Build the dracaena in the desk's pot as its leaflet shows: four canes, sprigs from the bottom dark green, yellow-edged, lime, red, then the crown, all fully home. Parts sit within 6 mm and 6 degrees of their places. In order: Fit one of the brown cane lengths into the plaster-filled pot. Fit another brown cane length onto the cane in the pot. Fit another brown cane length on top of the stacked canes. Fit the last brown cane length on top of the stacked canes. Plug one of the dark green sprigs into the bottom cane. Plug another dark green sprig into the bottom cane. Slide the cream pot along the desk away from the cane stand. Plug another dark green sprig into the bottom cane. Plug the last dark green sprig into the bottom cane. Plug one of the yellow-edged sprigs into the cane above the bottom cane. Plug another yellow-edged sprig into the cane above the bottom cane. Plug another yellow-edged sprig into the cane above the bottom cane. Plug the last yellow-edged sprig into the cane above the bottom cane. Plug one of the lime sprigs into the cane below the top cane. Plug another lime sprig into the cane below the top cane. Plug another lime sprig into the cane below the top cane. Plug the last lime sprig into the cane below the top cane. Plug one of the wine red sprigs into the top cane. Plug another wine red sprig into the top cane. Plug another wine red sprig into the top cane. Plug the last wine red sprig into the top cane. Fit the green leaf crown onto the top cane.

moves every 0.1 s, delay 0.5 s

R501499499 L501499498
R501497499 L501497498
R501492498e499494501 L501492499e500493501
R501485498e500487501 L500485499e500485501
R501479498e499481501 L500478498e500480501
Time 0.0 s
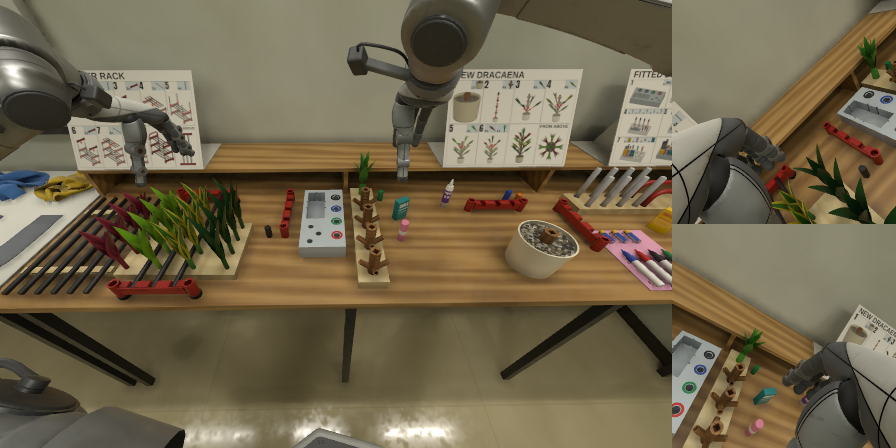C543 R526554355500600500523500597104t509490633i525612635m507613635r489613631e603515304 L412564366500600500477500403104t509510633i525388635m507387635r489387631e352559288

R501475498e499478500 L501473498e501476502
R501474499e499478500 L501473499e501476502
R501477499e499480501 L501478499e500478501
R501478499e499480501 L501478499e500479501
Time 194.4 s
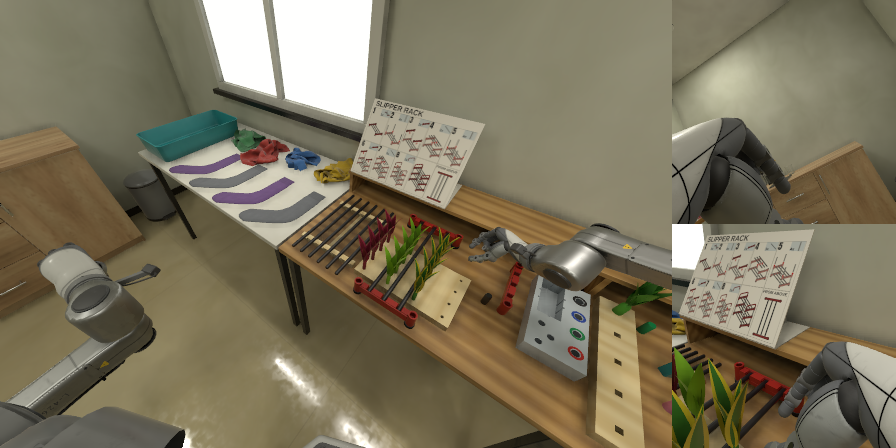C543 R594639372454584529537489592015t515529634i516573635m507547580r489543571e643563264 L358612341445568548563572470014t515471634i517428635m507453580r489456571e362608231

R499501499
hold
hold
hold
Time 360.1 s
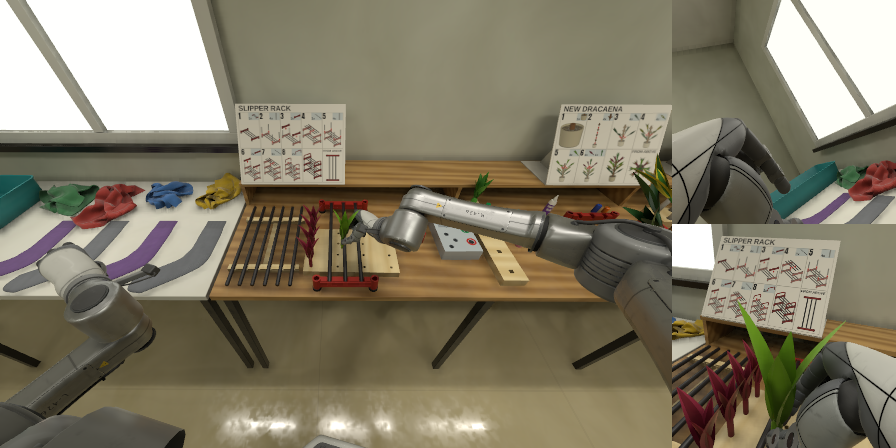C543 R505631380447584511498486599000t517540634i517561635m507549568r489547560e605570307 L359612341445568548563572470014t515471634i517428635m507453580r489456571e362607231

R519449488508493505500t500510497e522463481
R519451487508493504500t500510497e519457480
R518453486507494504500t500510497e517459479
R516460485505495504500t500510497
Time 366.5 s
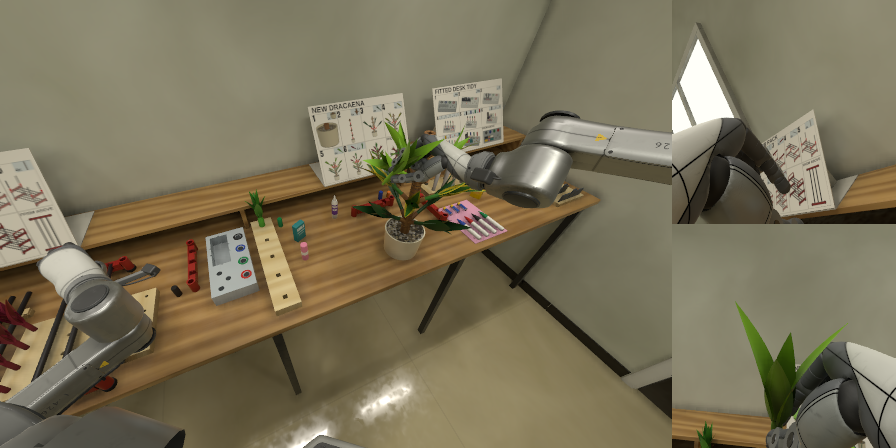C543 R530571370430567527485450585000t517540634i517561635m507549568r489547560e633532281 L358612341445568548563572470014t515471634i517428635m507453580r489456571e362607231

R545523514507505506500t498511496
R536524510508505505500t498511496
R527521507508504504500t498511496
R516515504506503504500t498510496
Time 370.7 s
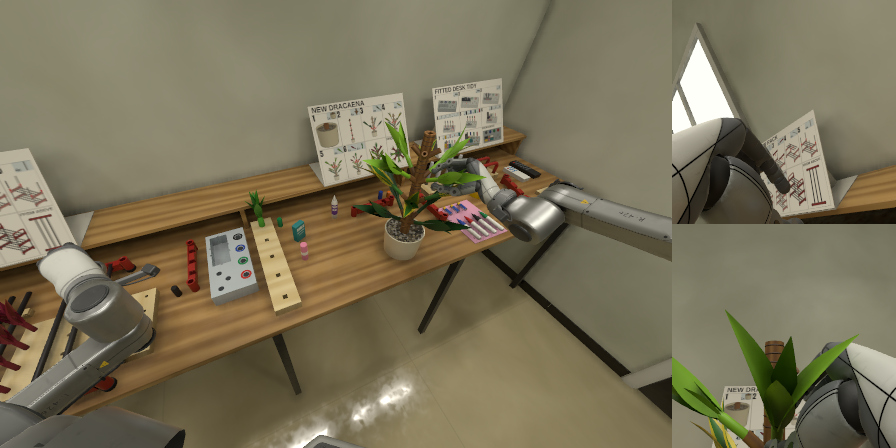C543 R564591394427544553509430571013t515530634i516571635m507547571r489545565e635560280 L358612341445568548563572470014t515471634i517428635m507453580r489456571e362607231

R513495493m500500502
R514494492500500499500m500500502
R515493492m500500502
R515493492501501498500m500500502
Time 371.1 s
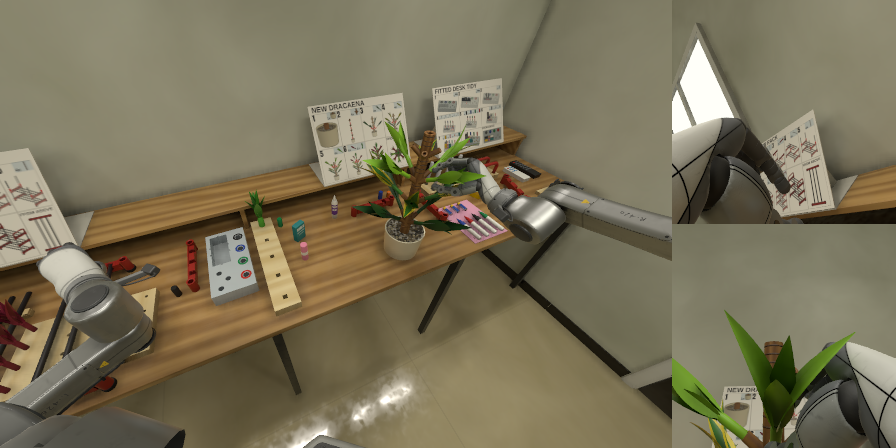C543 R565591394427544553509430571015t515529634i516572635m507547576r489544571e635560279 L358612341445568548563572470014t515471634i517428635m507453580r489456571e362607231

R517492490501503496500
R520488487500504494500
R526482484500506492500
R530476483499507493500
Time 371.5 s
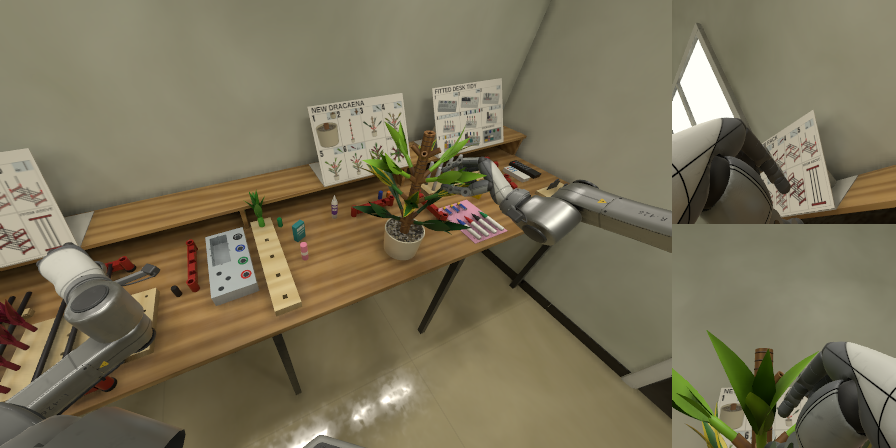C543 R570589392428545553508430571015t515529634i516573635m507547578r489543571e638557276 L358612341445568548563572470014t515471634i517428635m507453580r489456571e362607231

R528469487498507496500
R519461493497506500500
R501456502496504503500
R485454508495503504500
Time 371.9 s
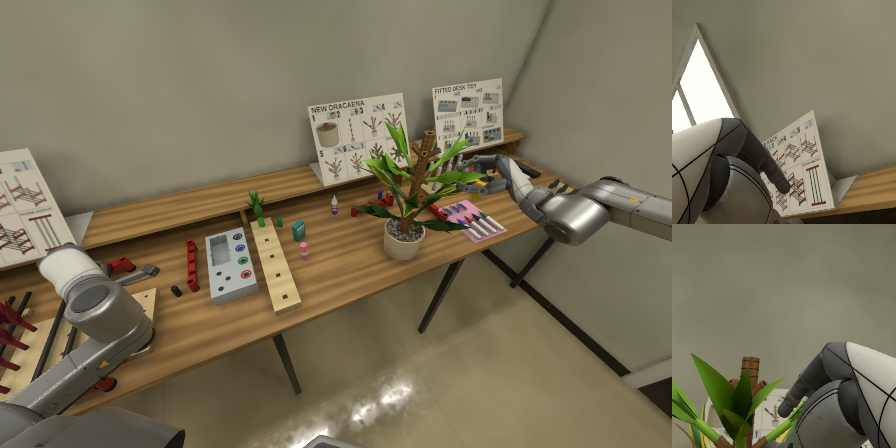C543 R578585387434549556507429570014t515529634i516573635m507547580r489543571e641552270 L358612341445568548563572470014t515471634i517428635m507453580r489456571e362607231

R474456510494503504500
R471459508494502502500
R475466505495502501500
R481471503496502500500
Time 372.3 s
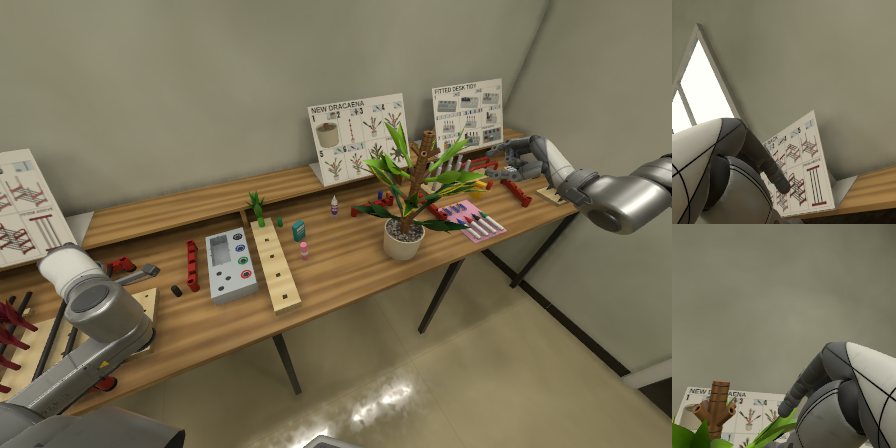C543 R589571384441554561511431572014t515529634i516573635m507547580r489543571e645542260 L358612341445568548563572470014t515471634i517428635m507453580r489456571e362608232

R488480501497502500500
R493487499e498499504
R497495499499501501500
R500499499
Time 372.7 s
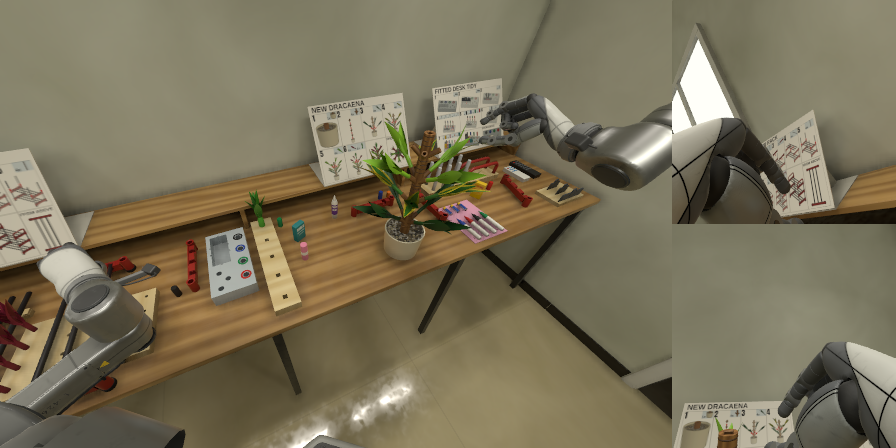C543 R578554388441556558517438577014t515529634i516573635m507547580r489543571e643531263 L358612341445568548563572470014t515471634i517428635m507453580r489456571e362608231

hold
hold
R500499498 B500501501
B500504506
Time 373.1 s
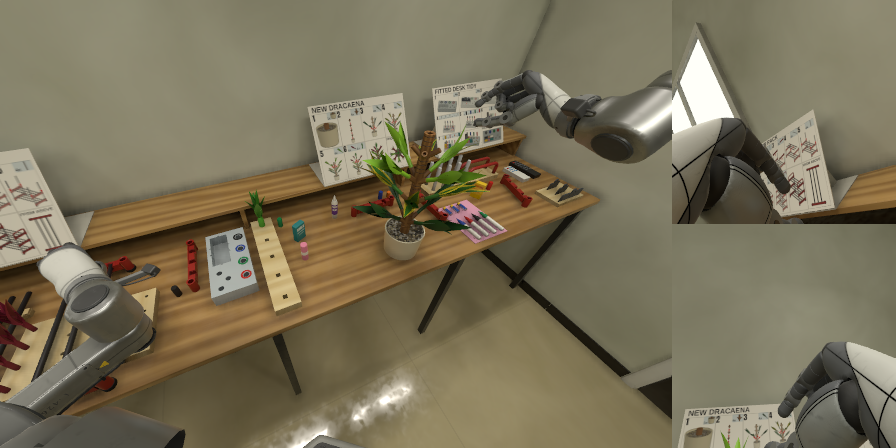C543 R574547389442558557519441579014t515529634i516573635m507547580r489543571e641526266 L358612341445568548563572470014t515471634i517428635m507453580r489456571e362608231

B501509515
B502514525
B502520534
B502526543
B503531551
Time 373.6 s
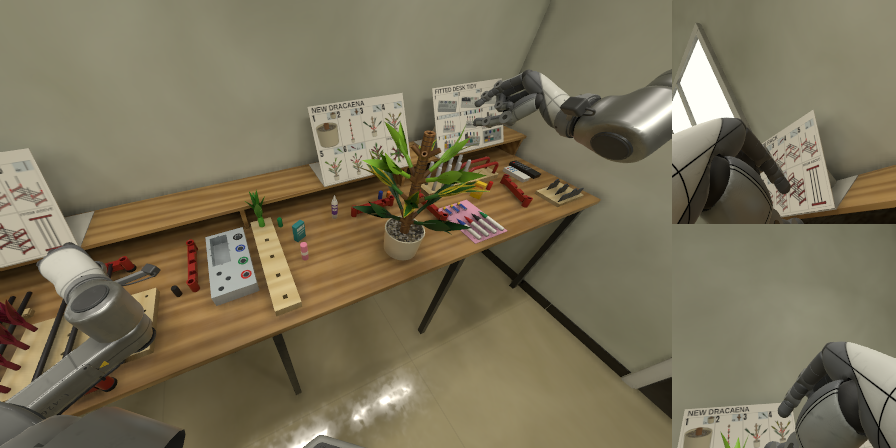C543 R574547389442558557520442579014t515529634i516573635m507547580r489543571e641527266 L358612341445568548563572470014t515471634i517428635m507453580r489456571e362608231

B503535559
B503538565
B503542571
B503545575
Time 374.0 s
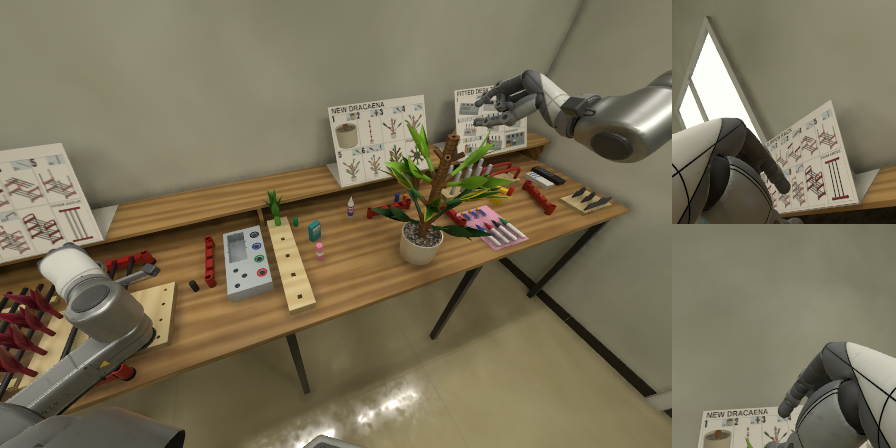C543 R573547389442558557520442579014t515529634i516573635m507547580r489543571e640527266 L358611341445568548563572470014t515471634i517428635m507453580r489456571e361608232

B502546578
B502548581
B503549583
B503549582
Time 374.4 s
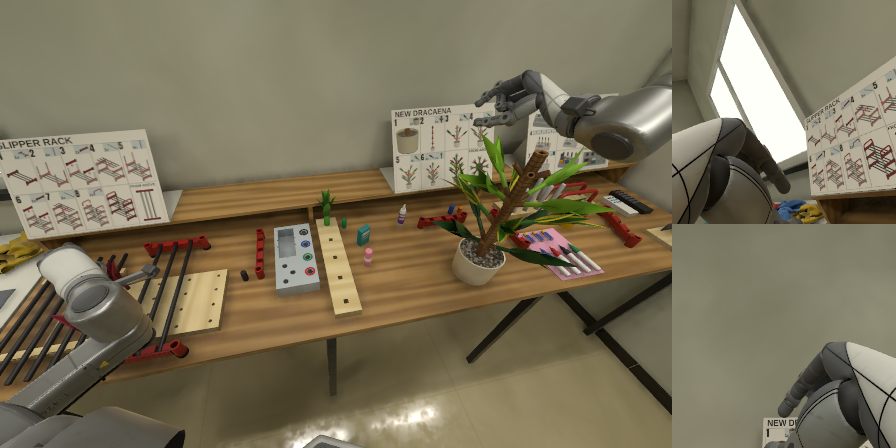C543 R574547389442558557520442579014t515529634i516573635m507547580r489543571e640527265 L358612341445568548563572470014t515471634i517428635m507453580r489456571e361607231

B502547580
B502546578
B503544575
B503542570
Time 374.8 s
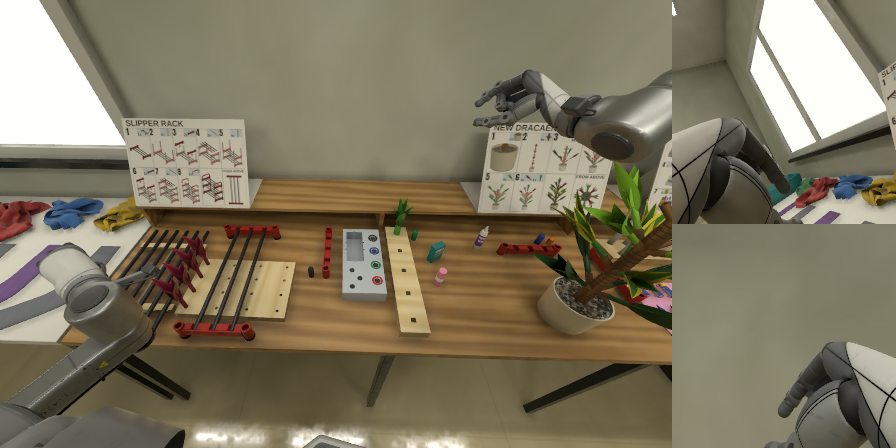C543 R573547388442558557520442579014t515529634i516573635m507547580r489543571e641527265 L358612341445568548563572470014t515471634i517428635m507453580r489456571e362607231

B503538564
B502534558
B502529550
B502525542
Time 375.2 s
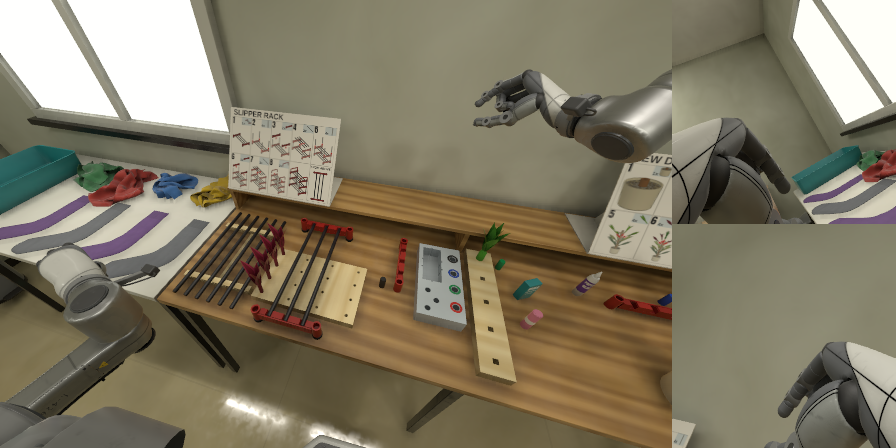C543 R574547388442558557519442579014t515529634i516573635m507547580r489543571e641527265 L358612340445568548563572470014t515471634i517428635m507453580r489456571e362607230

B502520533
B502514524
B501508514
hold
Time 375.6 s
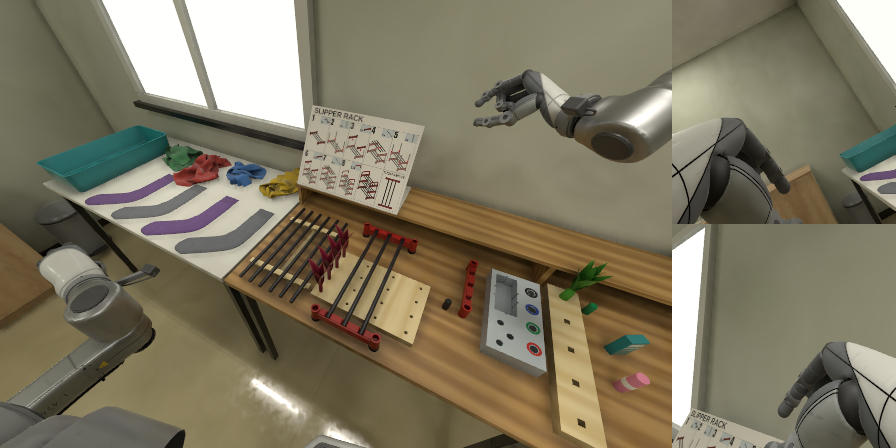C543 R574547388442558557519442579014t515529634i516573635m507547580r489543571e642527265 L359612341445569548563571470014t515471634i517428635m507453580r489456571e362607230

hold
hold
hold
hold
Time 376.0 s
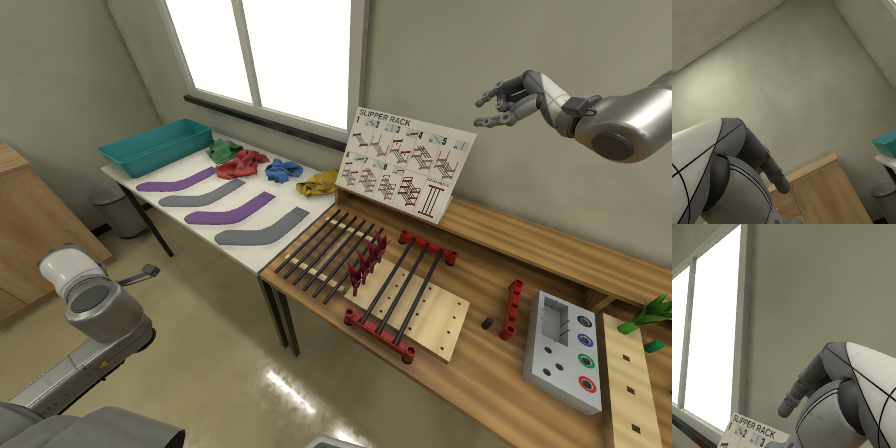C543 R574547388442558557519442579014t515529634i516573635m507547580r489543571e642527265 L359612341445569548563572470014t515471634i517428635m507453580r489456571e363607231

hold
hold
hold
R500505498499500500500
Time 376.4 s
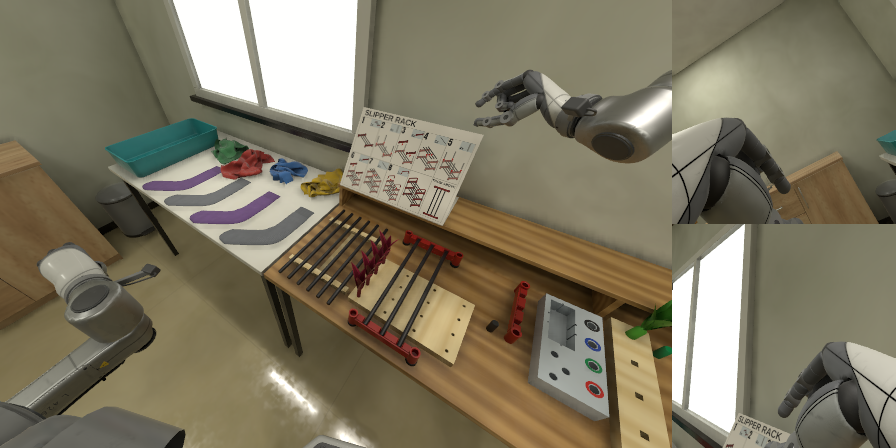C543 R574547389442558557520442579014t515529634i516573635m507547580r489543571e641527266 L358611341445568548563572470014t515471634i517428635m507453580r489456571e361607231

R498512499498500499500
R496520499496500499500
R495528499494500499500
R494538498492500498500
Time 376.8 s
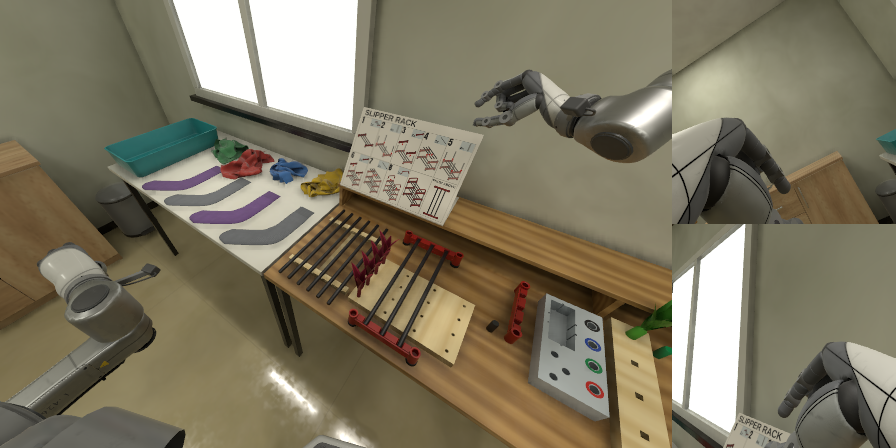C543 R574547389442558557520442579014t515529634i516573635m507547580r489543571e641527266 L358612341445568548563572470014t515471634i517428635m507453580r489456571e362607231

R492545498491499498500
R491549498491499498500
R491551498490500497500
R491552497490500497500
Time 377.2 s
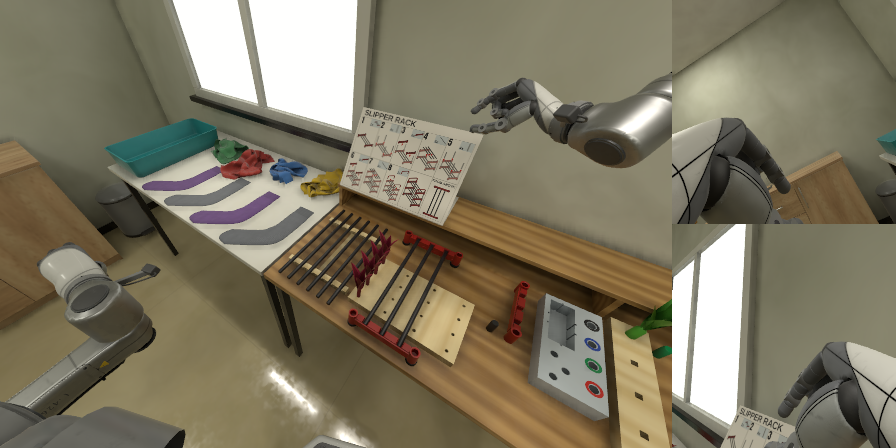C543 R573552389442560555519444581014t515529634i516573635m507547580r489543571e641529267 L358612341445568548563572470014t515471634i517428635m507453580r489456571e362608231

R492552497490500497500
R492552497490500498500e491512517
R492552497490500498500e489511519
R492552496490499497500e489514518
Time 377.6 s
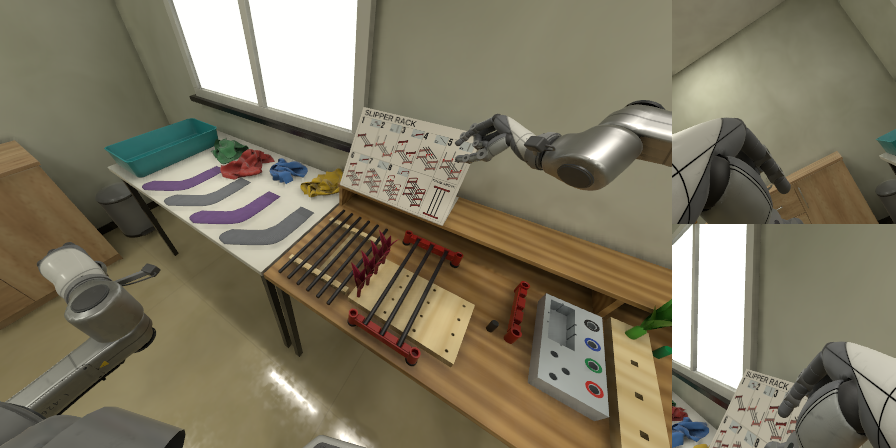C543 R570571388444568547517454587014t515529634i516573635m507547580r489543571e640534271 L358612341445568548563572470014t515471634i517428635m507453580r489456571e362608231

R492552496491499497500e488517519
R491551496491499498500
R488551496491500498500
R483550497491500498500
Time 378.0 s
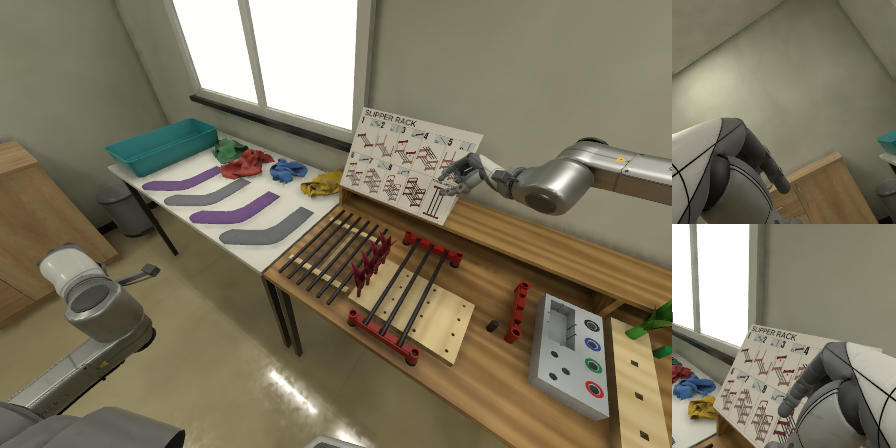C543 R566594387446576535516468593014t515529634i516573635m507547580r489543571e637541278 L358612341445568548563572470014t515471634i517428635m507453580r489456571e362607231

R479548498492499498500
R477543500493499498500
R477537501494500498500
R480530501495500498500
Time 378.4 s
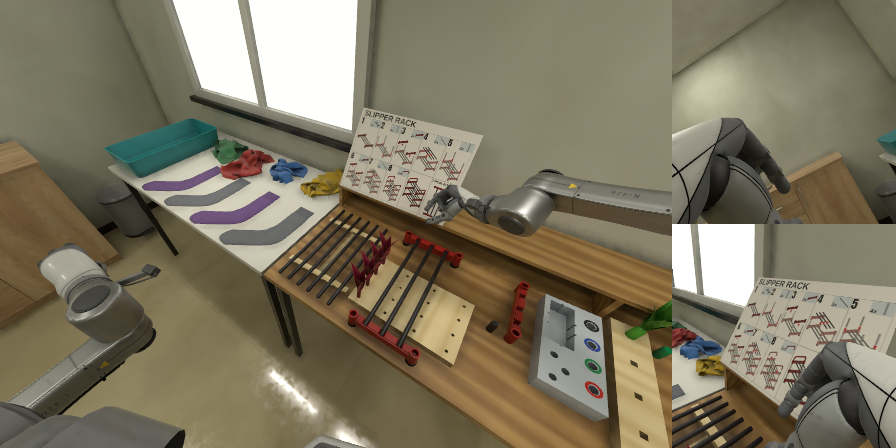C543 R562618386448582523513481597014t515529634i516573635m507547580r489543571e632547285 L358612341445568548563572470014t515471634i517428635m507453580r489456571e362608231

R483524500496500499500
R487517500
R491511500499500499500
R496505499
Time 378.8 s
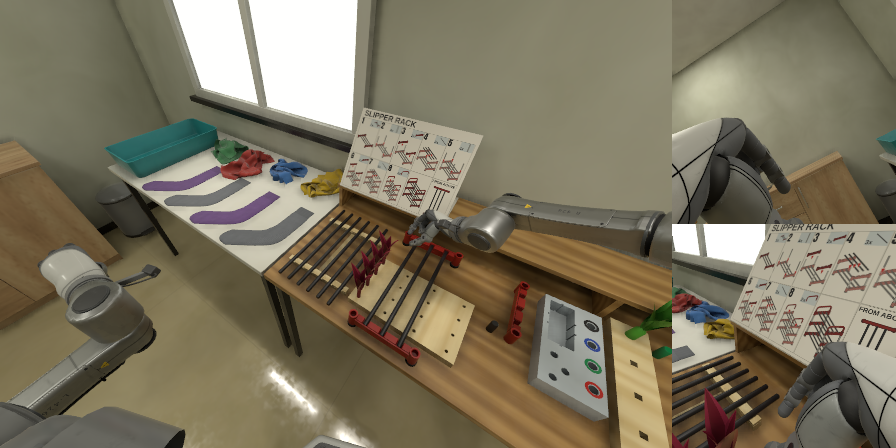C543 R554639385450586512512493599014t515529634i516573635m507547580r489543571e624557294 L358612341445568548563572470014t515471634i517428635m507453580r489456571e362608231

hold
hold
hold
R498503499t500501500
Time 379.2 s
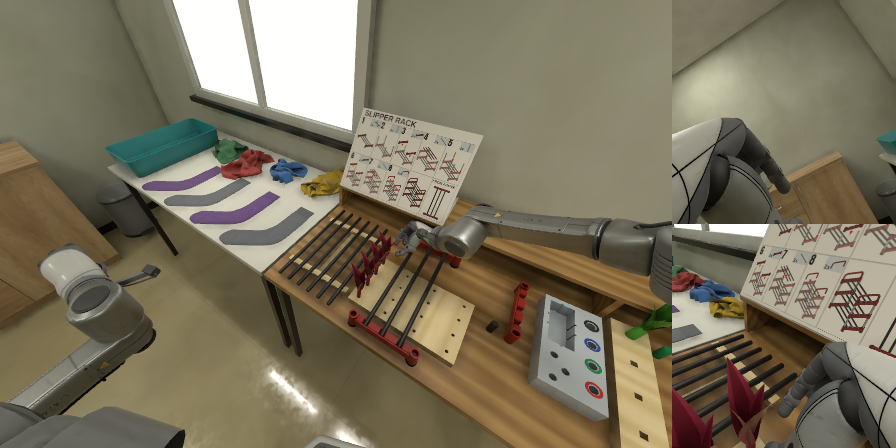C543 R546650385451587506511499599014t515529634i516573635m507547580r489543571e617564300 L358612341445568548563572470014t515471634i517428635m507453580r489456571e362608231

R495508499t501503500i500496500
R493512499t500504499i500497499
R493512500500501500500t500501500i499500500
R492513500t500501500i500499500
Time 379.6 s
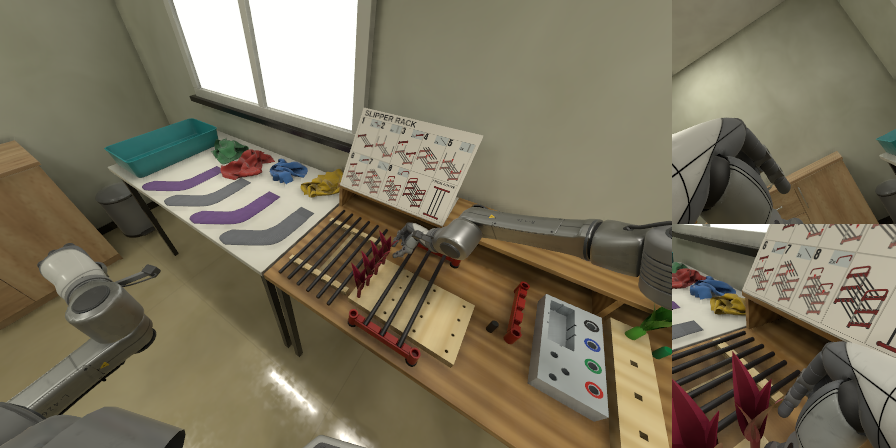C543 R545652385452587506511499599014t515529634i516573635m507547580r489543571e616565300 L358612341445568548563572470014t515471634i517428635m507453580r489456571e362608231

R493513499t500501500i500498500
R494512499t500499500i500500501
R494509499500500501500t500499500i500501500
R497505499t500504499i500496499m500500499r500500499
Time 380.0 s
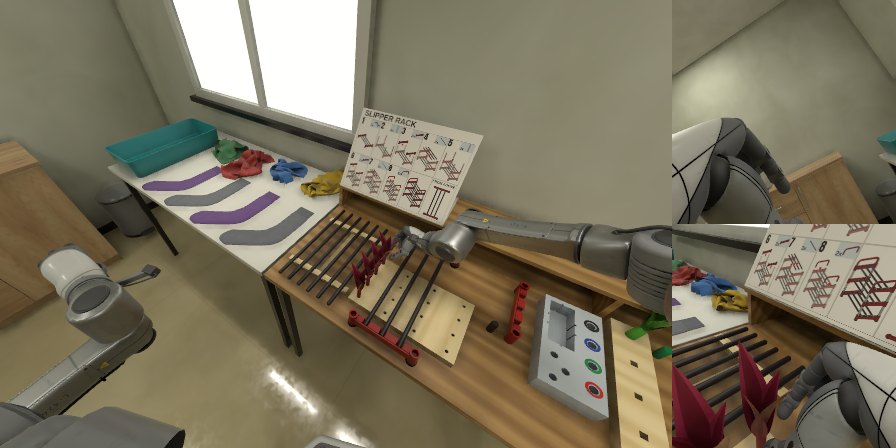C543 R543656386452588506511500599010t516532634i517570635m507547580r489543571e614568301 L358612341445568548563572470014t515471634i517428635m507453580r489456571e362608231

Rt500500501i500498500m499500500r499500500
Rt500501500i500498500r499500500
Rt500505499i501495499m500500499r500500499
Rt500501500i500499500m500500501r501500500
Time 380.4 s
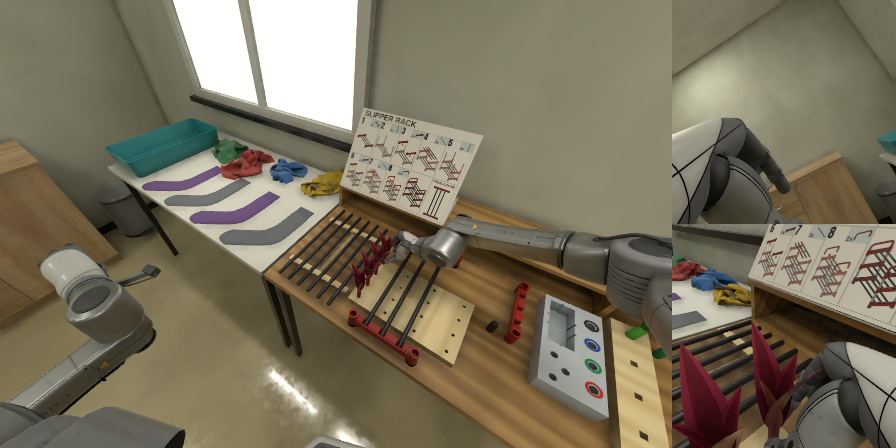C543 R540662386452587506512500599010t516532634i516570636m507547580r489543571e611573302 L358612341445568548563572470014t515471634i517428635m507453580r489456571e362608231

Rt500503501i500497501
Rm500500501r500500501
Rt500504500i500495500
Rt501506500i501494500
Rt501504500
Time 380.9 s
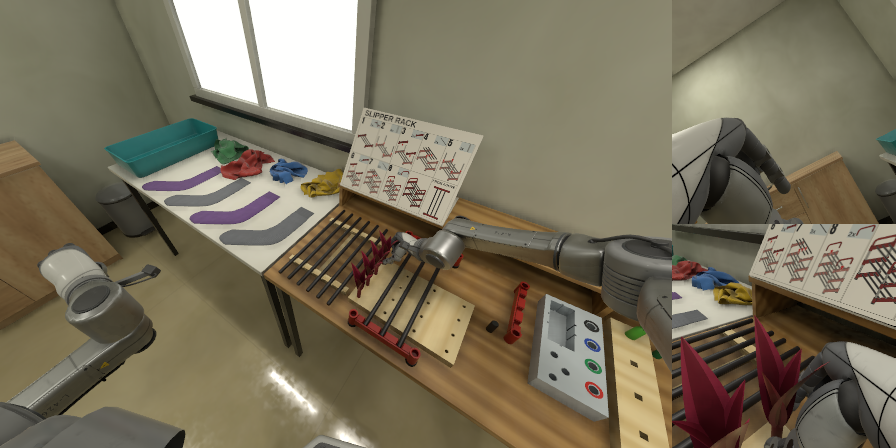C543 R539663386451587506512500599007t516534634i517567635m506547580r489543571e610574302 L358612341445568548563572470014t515471634i517428635m507453580r489456571e362608231

Rt501505498i501495498m500500499
Rt501509496i501491496m500500497r500500497
R500499499t501512495i501488495m500500496
R500494499t501512496r500500497
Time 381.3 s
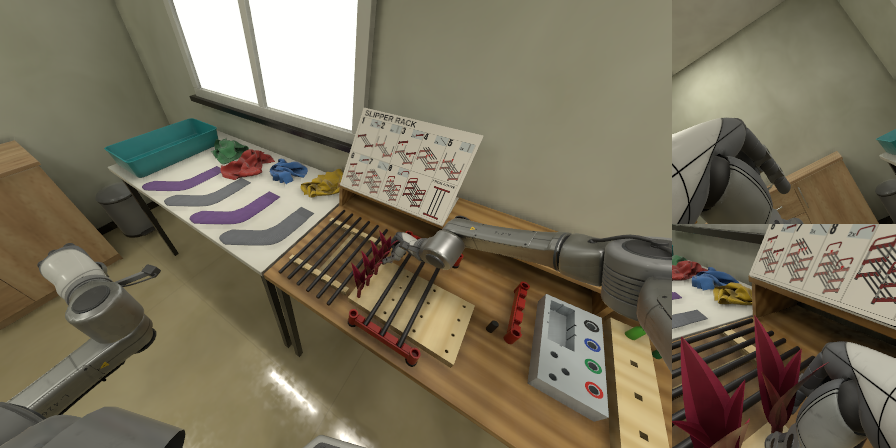C543 R539663386451587506512500599002t516537635i517564636m507547580r489543571e610574302 L358612341445568548563572470014t515471634i517428635m507453580r489456571e362608231

R500489498t501512496i502489496m500500497r500500497
R501485498t501511497m500500497r500500497
R501484499t501511497m500500497r500500497
R502484500t501511497m500500497r500501497
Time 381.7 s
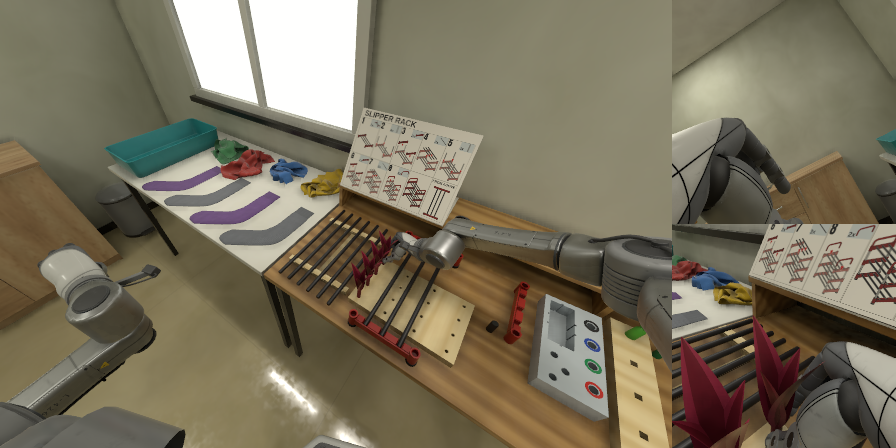C543 R539663386451587506512500599000t517538634i517562636m507547579r489543571e610574302 L358612341445568548563572470014t515471634i517428635m507453580r489456571e362608231

R504483501500501501500t501511496m500500497r500501497
R507480503499502501500t501511496m500500497r500501497
R508476504499502502500t501511497m500500497
R510468505498503503500t501511497m500500497r500501498
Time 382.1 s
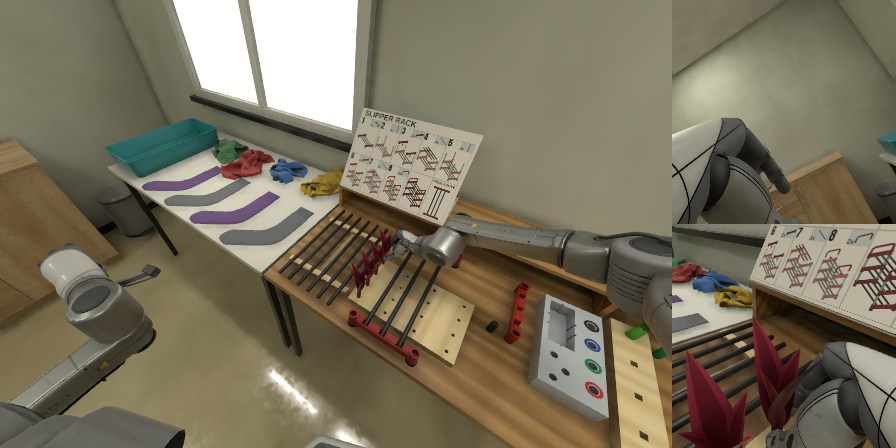C543 R539659386451587506512500599000t517539634i517561635m507547575r489544566e611572302 L358612341445568548563572470014t515471634i517428635m507453580r489456571e362608231

R512461505498504504500t501511497m500501497
R513453505498505506500t501511497r500502499
R512449503497506507500t501510497
R511447502497506509500t501510496
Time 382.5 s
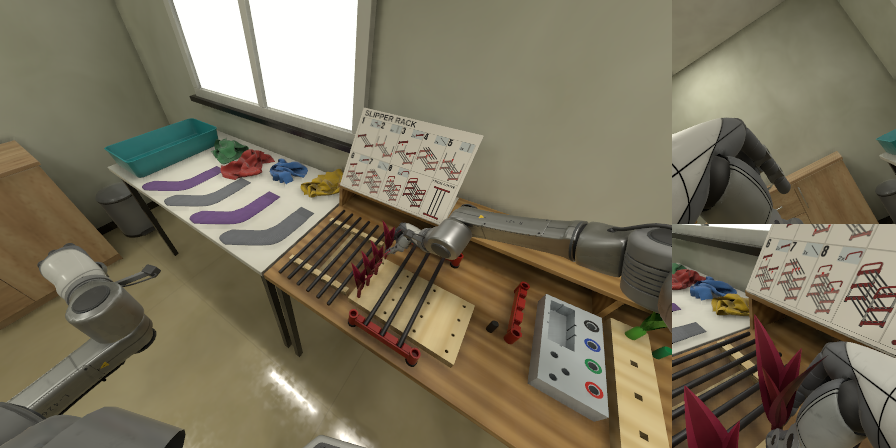C543 R541652387451587506513501599000t517539634i517561635m507547571r489545562e613567302 L358612341445568548563572470014t515471634i517428635m507453580r489456571e362608231

R509447499497506510500t501510496
R508447496497506511500t501510497
R506447494497506511500t501510497e514482486 Le499501502
R506447493498505512500t501510497e512482487
